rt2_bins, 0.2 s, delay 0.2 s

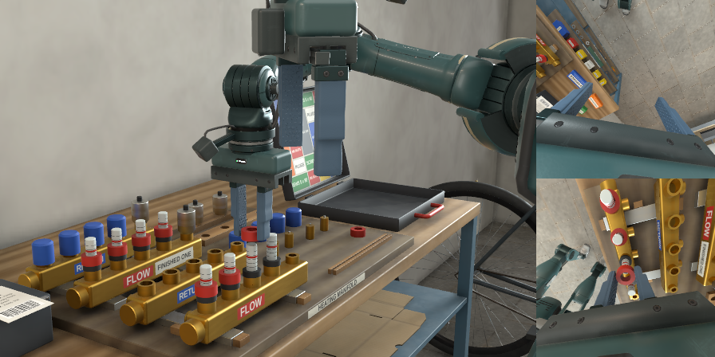R 476 -191 156, 0 0 -100, 71 -71 0, 30. L 504 230 362, 0 0 -100, 0 100 0, 110. Base. Camera 660 817 480, -20 -95 -24, -98 20 0

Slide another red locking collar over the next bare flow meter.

0 128 128 116 128 128 128 192 128 128 128 128 128 128 0 128 128 128
